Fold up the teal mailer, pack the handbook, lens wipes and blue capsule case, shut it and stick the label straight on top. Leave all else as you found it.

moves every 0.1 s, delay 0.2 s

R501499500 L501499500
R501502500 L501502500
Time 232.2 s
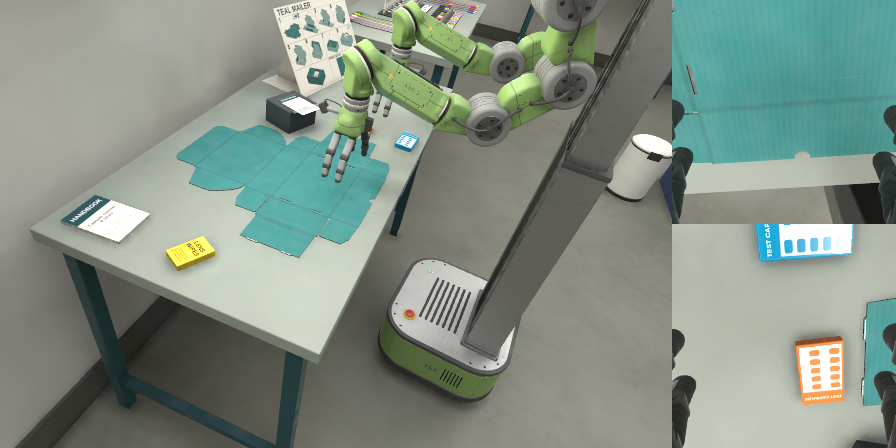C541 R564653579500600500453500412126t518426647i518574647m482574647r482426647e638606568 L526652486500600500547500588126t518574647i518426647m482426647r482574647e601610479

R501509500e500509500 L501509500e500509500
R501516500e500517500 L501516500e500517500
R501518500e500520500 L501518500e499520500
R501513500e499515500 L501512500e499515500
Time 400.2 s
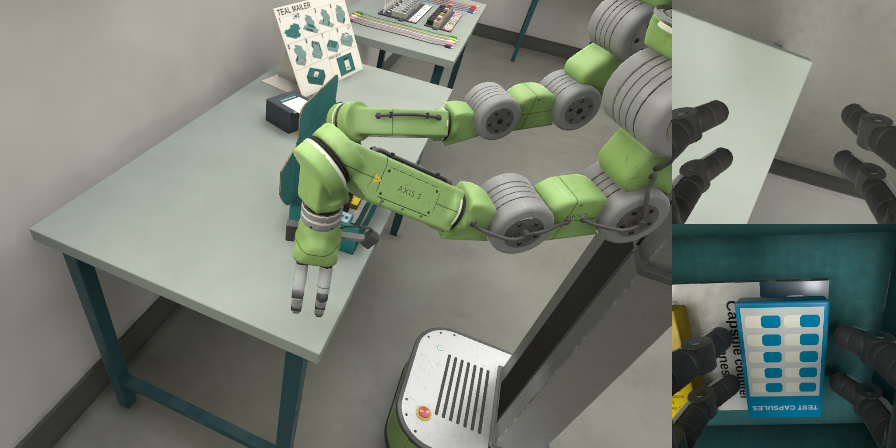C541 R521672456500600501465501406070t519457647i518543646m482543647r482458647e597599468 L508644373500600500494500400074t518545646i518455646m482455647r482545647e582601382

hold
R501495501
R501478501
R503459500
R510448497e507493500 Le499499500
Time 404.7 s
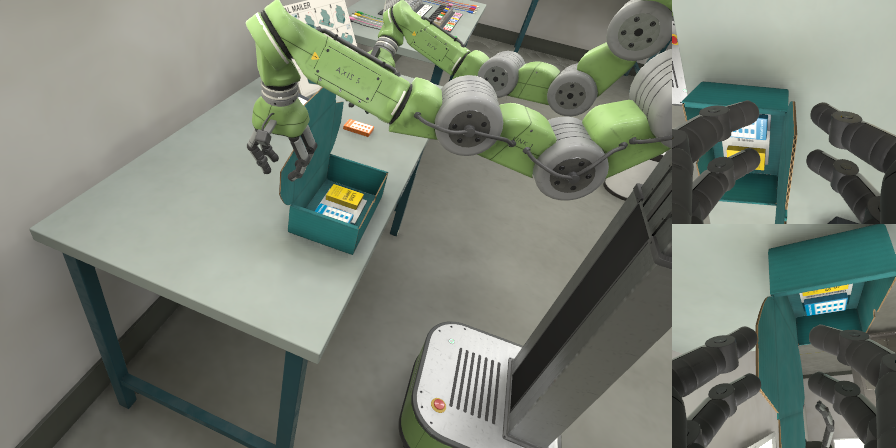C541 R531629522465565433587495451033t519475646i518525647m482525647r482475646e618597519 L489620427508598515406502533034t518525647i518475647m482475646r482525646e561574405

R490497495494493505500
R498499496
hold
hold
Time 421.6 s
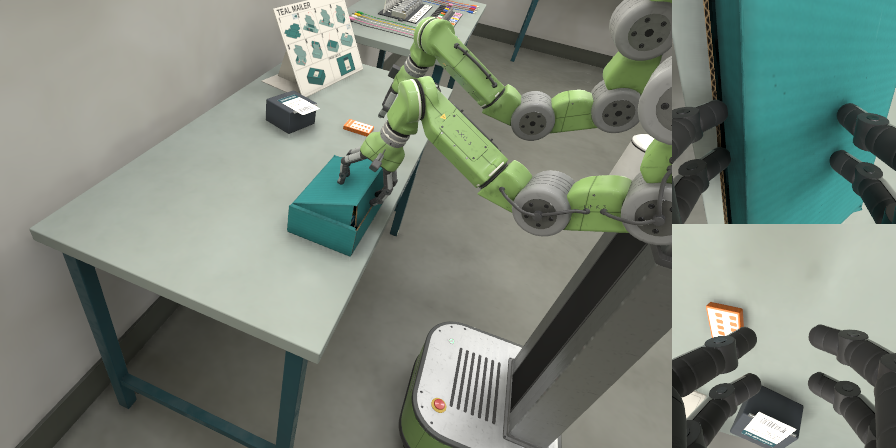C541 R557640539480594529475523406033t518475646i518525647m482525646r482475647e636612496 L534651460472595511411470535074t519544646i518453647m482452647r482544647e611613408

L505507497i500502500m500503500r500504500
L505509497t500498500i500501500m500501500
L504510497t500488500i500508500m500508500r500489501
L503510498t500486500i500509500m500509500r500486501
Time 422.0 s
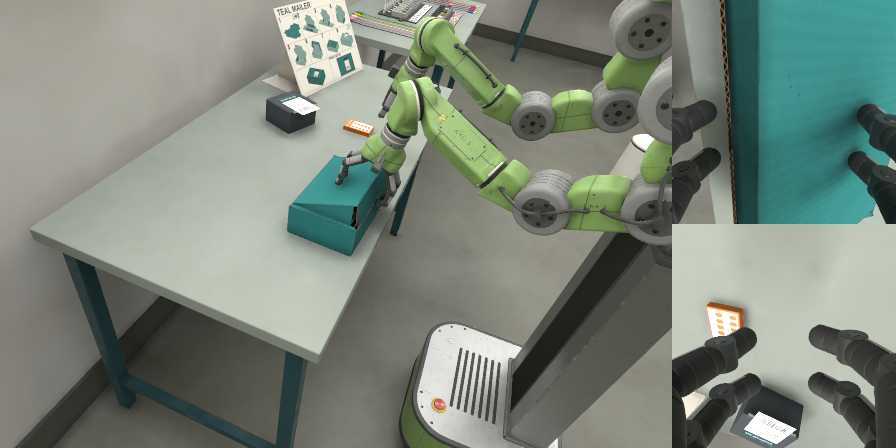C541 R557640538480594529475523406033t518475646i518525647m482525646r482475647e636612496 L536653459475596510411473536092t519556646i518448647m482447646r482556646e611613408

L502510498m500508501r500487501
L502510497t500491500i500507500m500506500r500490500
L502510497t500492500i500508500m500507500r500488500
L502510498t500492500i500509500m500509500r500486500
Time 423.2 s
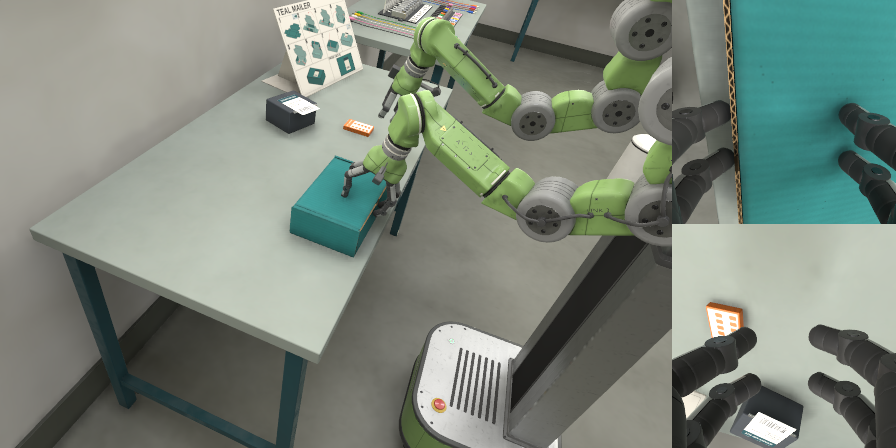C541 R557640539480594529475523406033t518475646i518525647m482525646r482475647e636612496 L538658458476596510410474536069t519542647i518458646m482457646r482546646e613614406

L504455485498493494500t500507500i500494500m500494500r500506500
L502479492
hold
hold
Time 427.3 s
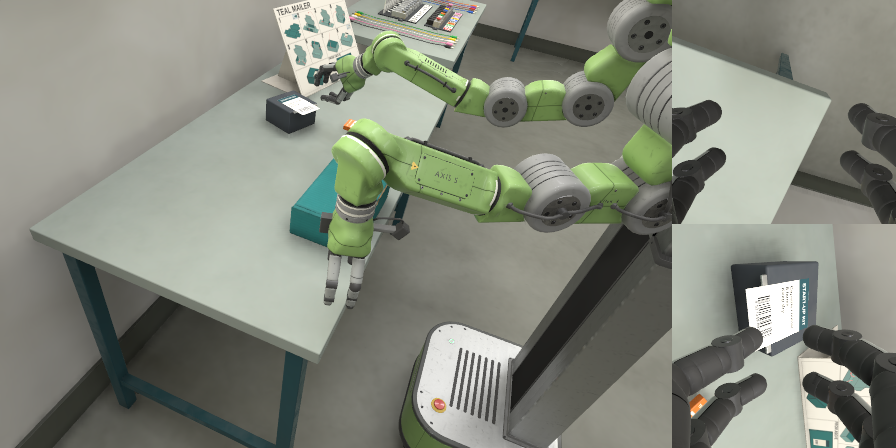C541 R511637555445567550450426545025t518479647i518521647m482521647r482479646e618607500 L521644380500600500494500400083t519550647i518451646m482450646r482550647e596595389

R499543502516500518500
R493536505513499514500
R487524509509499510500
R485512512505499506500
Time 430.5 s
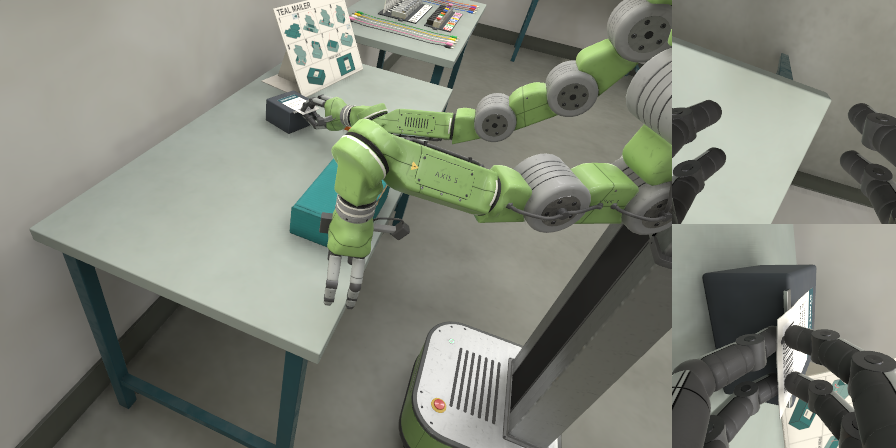C541 R501660563430531564477405521000t518493647i518508648m482508648r482492647e616618501 L521644380500600500494500400083t519550647i518451646m482450646r482550647e596595389

Rt500510495i500485493m500484492r500514493
hold
hold
R501496500
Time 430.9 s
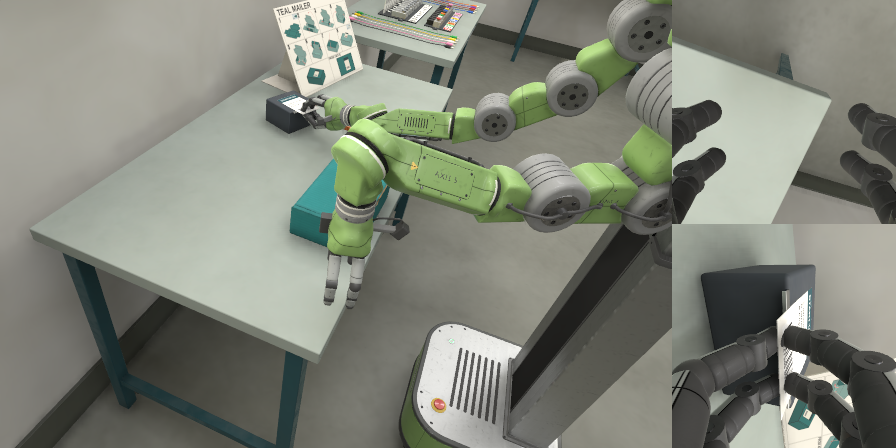C541 R501659563430531564477405521000t518494646i518506646m482506647r482493646e616618501 L521644380500600500494500400083t519550647i518451646m482450646r482550647e596595389

R501490500r500512494
R500484501
R500480501499500499500
R499477502498500498500
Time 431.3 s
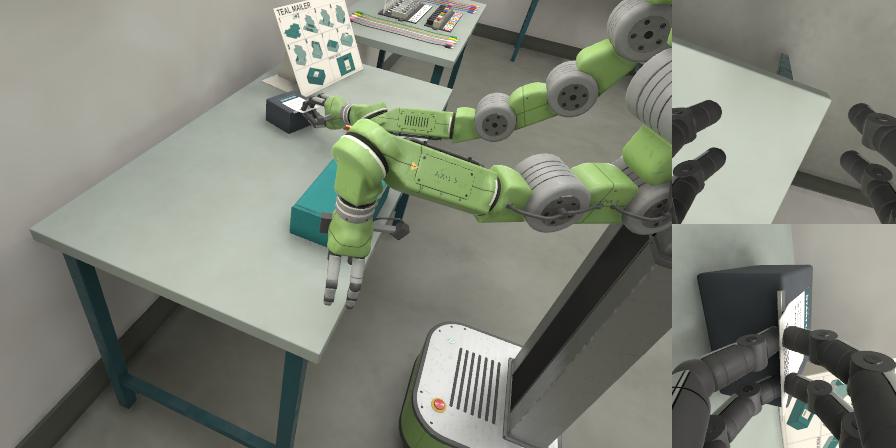C541 R501658563430531564477405521000t518494646i518506646m482506646r482494646e616617501 L521644380500600500494500400083t519550647i518451646m482450646r482550647e596595389

R498476503497500497500
R498474504497500497500
R498471503497501496500
R499469502496500496500
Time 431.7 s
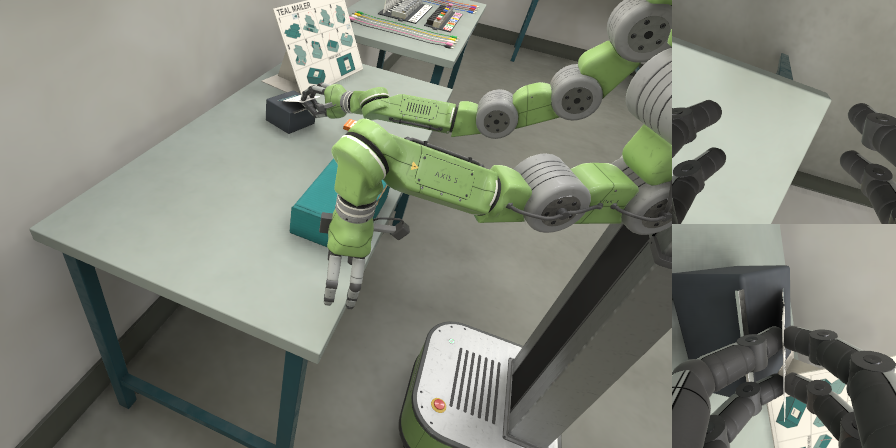C541 R500650564431535563474406523000t518495646i518506646m482506646r482494645e616615501 L521644380500600500494500400083t519550647i518451646m482450646r482550647e596595389

R500467501496500496500
R502474500497500496500
R501485500498500498500
hold
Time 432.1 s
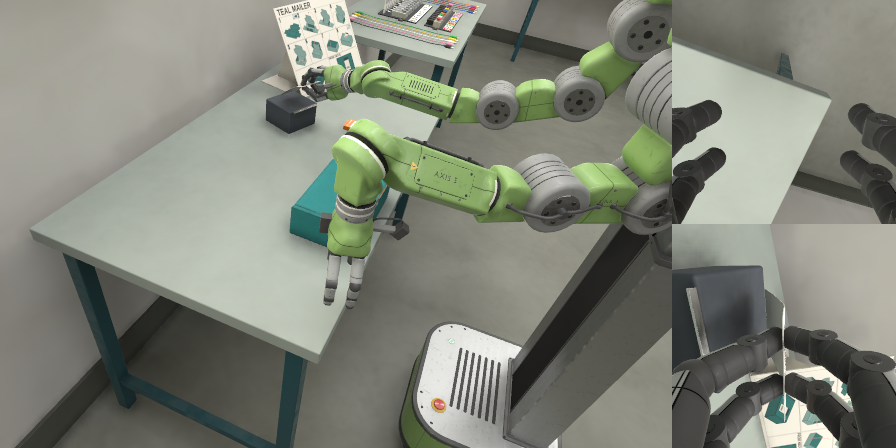C541 R499638565433542561469409528000t518495646i518506646m482506646r482494645e615609502 L521644380500600500494500400083t519550647i518451646m482450646r482550647e596595389

R501499501
hold
B500503500
B500513499
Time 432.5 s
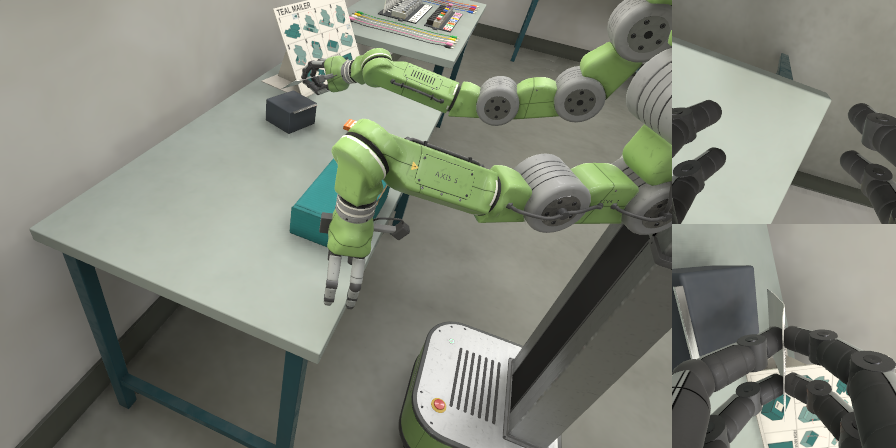C541 R499635565434544560467410530000t518495646i518506646m482506646r482494645e614608502 L521644380500600500494500400083t519550647i518451646m482450646r482550647e596595389

B500526499
B499540498
B499549498
B499555497
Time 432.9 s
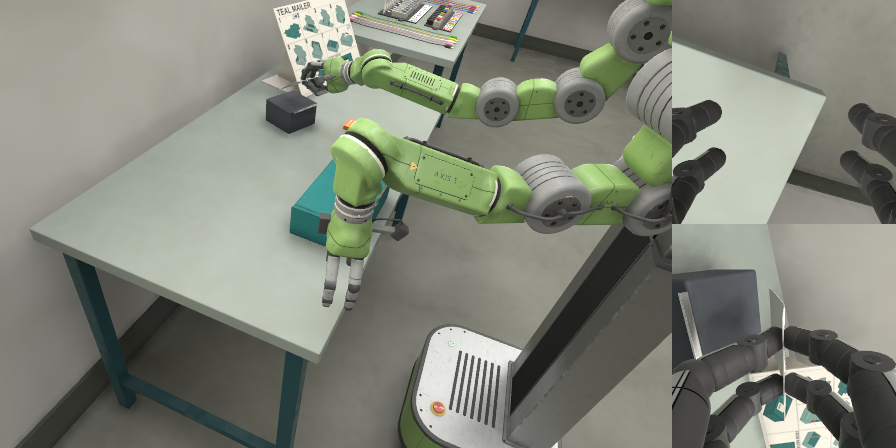C541 R499635562434544560468410530000t518495646i518506646m482506646r482494645e613608498 L520643378500600499494499400083t519550647i518451646m482450646r482550647e595595385

B499556497
B499554497
B500546498
B500535499
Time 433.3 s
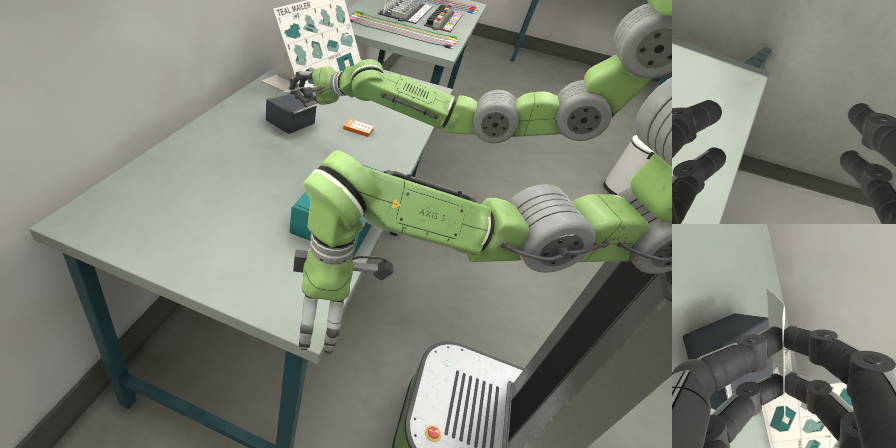C541 R491634540434544561467410530000t518495646i518506646m482506646r482494645e606608478 L511644356500600500493500400083t519550647i518451646m482450646r482550647e587595365

B500523499
hold
hold
hold
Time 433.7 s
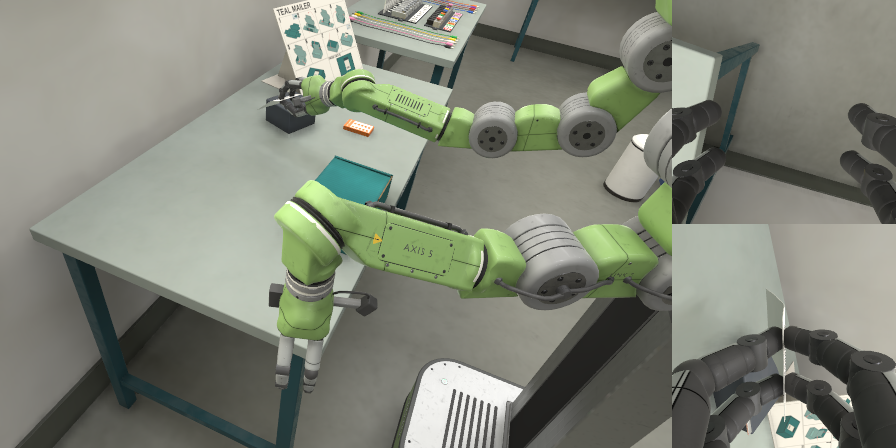C541 R486634526435544562468410530000t518495646i518506646m482506646r482494645e601608463 L505644342500600500493500400083t519550647i518451646m482450646r482550647e581595351

hold
hold
Rr500511495
hold
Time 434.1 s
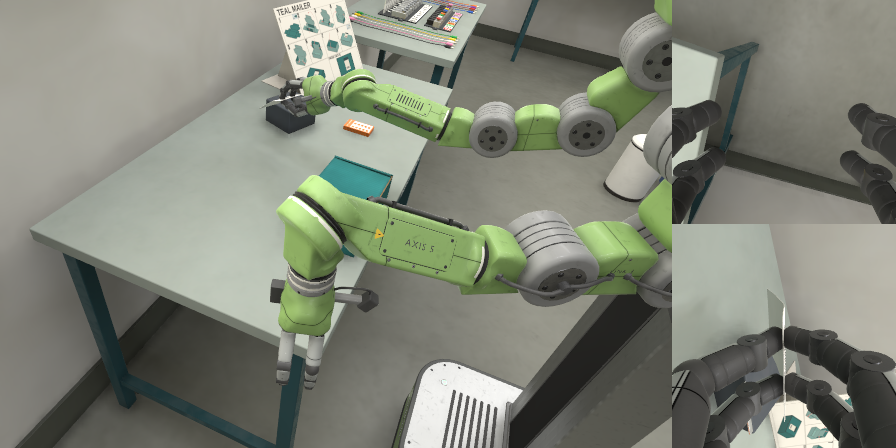C541 R487635528435544561468410531000t518495646i518506646m482506646r482494645e601608463 L506644343500600500493500400083t519550647i518451646m482450646r482550647e581595350

hold
hold
R504499497 L501498505500502500500t500498500i500501500m500501500r500499500
R515500477500497500500 L494498525500514500500t500492500i500507500m500506500r500494500
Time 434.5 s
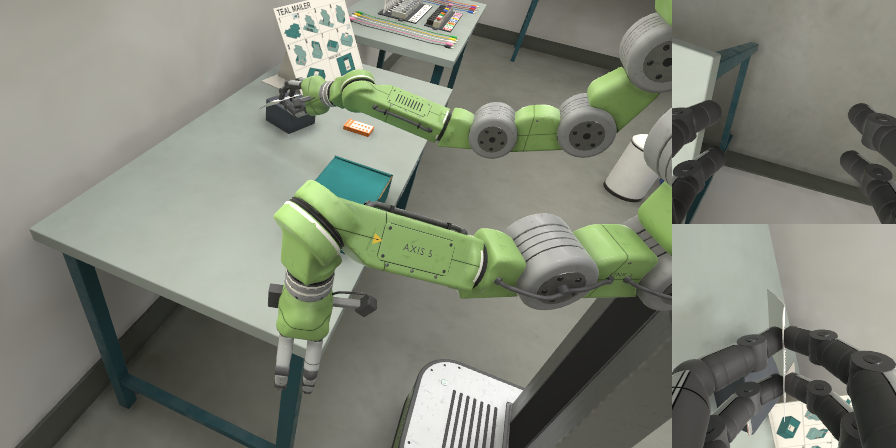C541 R486634527435544561468410530000t518495646i518506646m482506646r482494645e601608463 L505644342500600500493500400083t519550647i518451646m482450646r482550647e581595350

R527500454500494500500 L486498546500527500500t500487500i500512500m500512500r500488500
R534500441500492500500 L484497557499534501500t500490500i500513500m500512500r500488500e482503520
R535499439500491499500 L486496560500536501500t500494500i500512500m500512500r500488500e481502522
R535500440499492499500 L490496562500535501500t500492500i500512500m500512500r500488500e484501523
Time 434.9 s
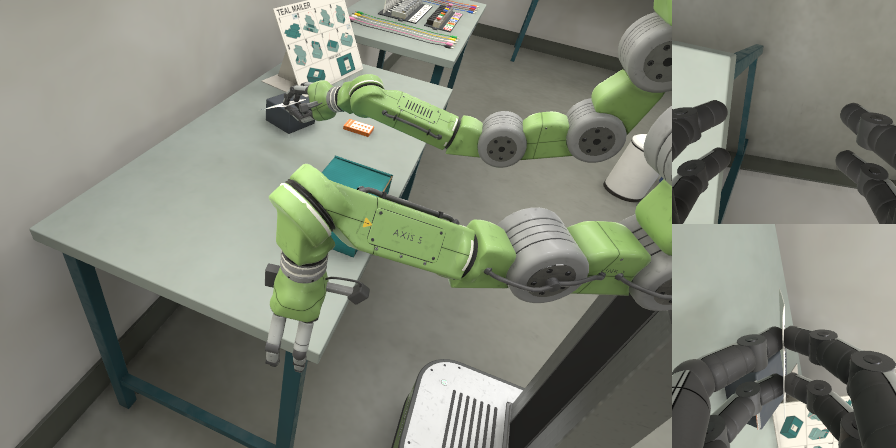C541 R492635518432544559466410529000t518495646i518506646m482506646r482494645e608612459 L502644352501600500474500403070t519542647i518457646m482456646r482544647e578595353

R536500442499492500500 L492496563500534501500t500488500i500512500m500512500r500488500e486499524
R541501445499491500500 L496498563500534501500t500488500i500512500m500512500r500488500e487500525
R546501449500491499500 L499497562501533500500t500487500i500512500m500512500r500488500e489498526
R550500452500491499500 L503496562501532500500t500498499i500502499m500503499r500497499e492498527
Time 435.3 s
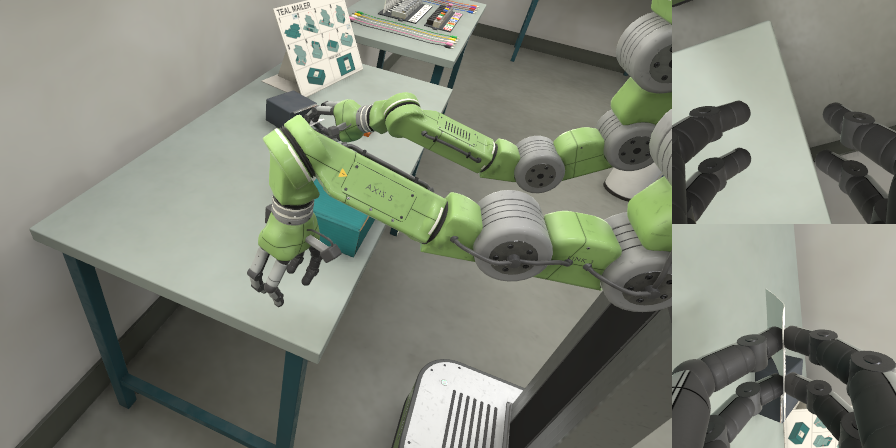C541 R506635492426545550462411525000t518495646i518506646m482506646r482494645e627619449 L497643377500600499430499428043t519531647i518472646m482470647r482529647e572595363

R551501453499491499500 L507496562501532501500t500494498i500508498m500508498r500492498e493499528
R547505458499492499500 L510497562501532501500t500495500i500504500m500504500r500496500
R539511465499493499500 L512497561501532501500t500497501i500503501m500503501r500497501
R524518479499495498500 L515497560501531501500t500500501i500498501m500499501r500501501
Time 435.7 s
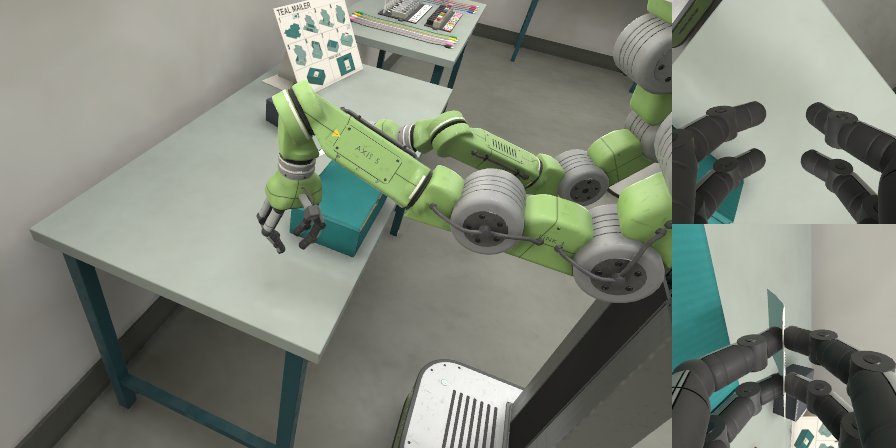C541 R525635472421547540458412521000t518495646i518506646m482506646r482494645e650621446 L497642403499600499405499468024t519521646i518481646m482480646r482520646e568594374

R511523491498498496500 L518498559500530501500t500497499i500505499m500506499r500494499
R504523497498500495500 L519498558500530500500t500498500i500501500m500501500r500499500
R503520498498500495500 L521499557501528500500t500496499i500505499m500505499r500495499
R504517498497499494500 L524506556501518500500t500500501i500498501m500499501r500502501
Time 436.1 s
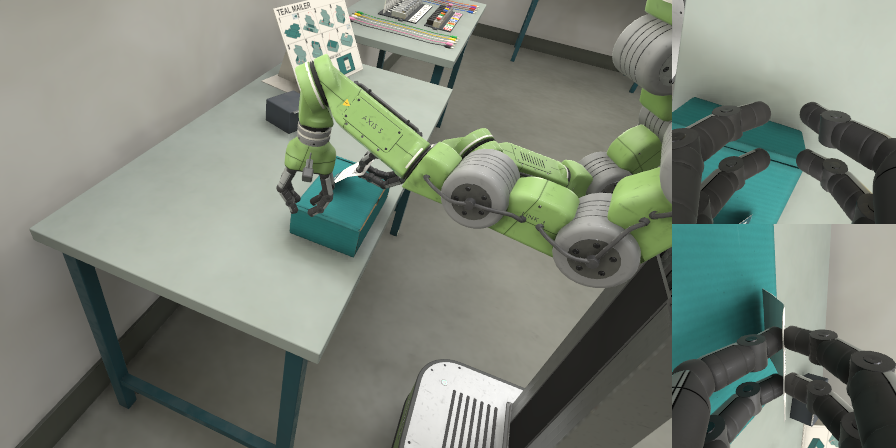C541 R536642462420550534454413519000t518495646i518506646m482506646r482494645e662621446 L503641428498600499401498513017t519517646i518484646m482484646r482516646e567593386

R504515498497500493500 L527515555
R504514498497500493500 L527519553
R503513498497500494500 L525520548t500501500r500501500
R501508499498500496500 L518519534m500499500
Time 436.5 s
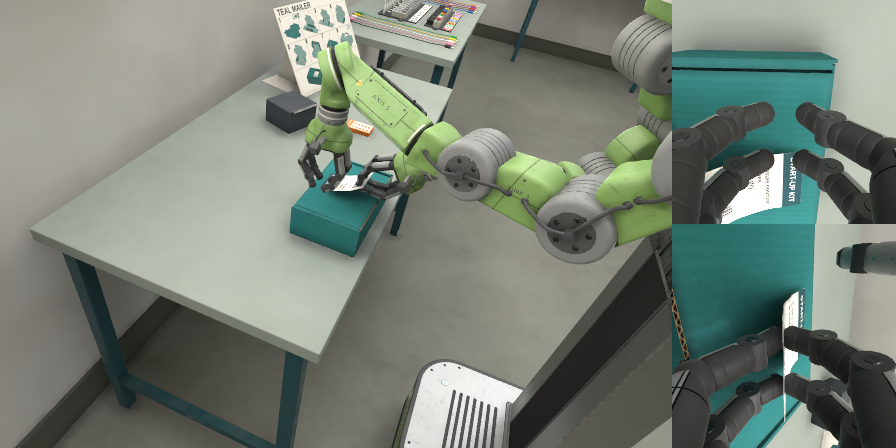C541 R537650462425558532447418523000t518495646i518506646m482506646r482494645e661621446 L513644452499600500408499539014t519515647i518485646m482485647r482515647e569591399

Rt500510495r500510496 L511518518
L505516505
L502513500
L501507498501500501500
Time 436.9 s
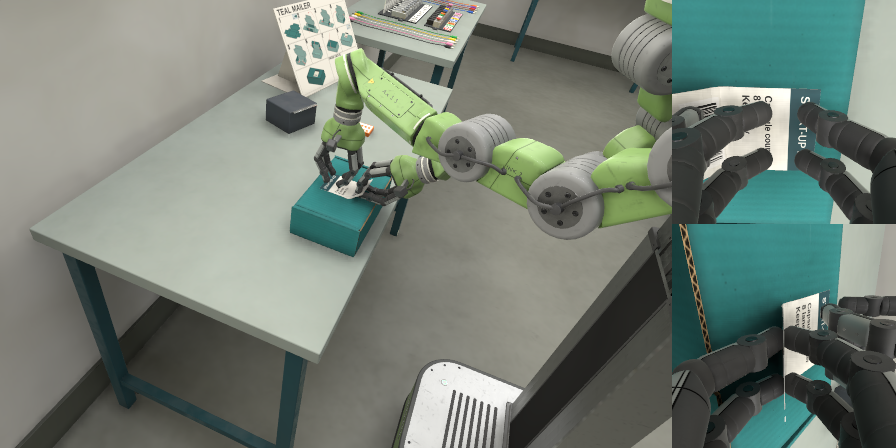C541 R537654461428563530442422525000t518495646i518506646m482506646r482494645e659621446 L520652468499600499408499539016t519516647i518484647m482484647r482516647e571589408

L501504498
hold
hold
L500505498
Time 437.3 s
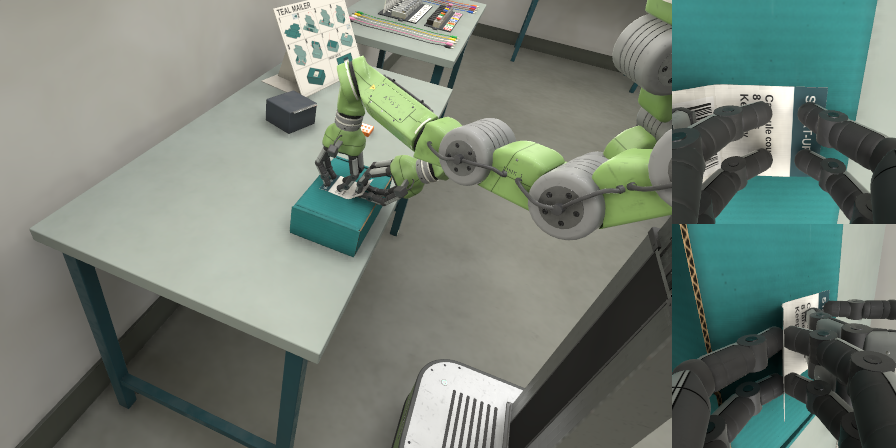C541 R538654461428563530442422525000t518495646i518506646m482505646r482494646e659621446 L521654468498600500408498539016t519516647i518484646m482485646r482516647e571591408

L500508498
L501509498
L501511498
Li500501501
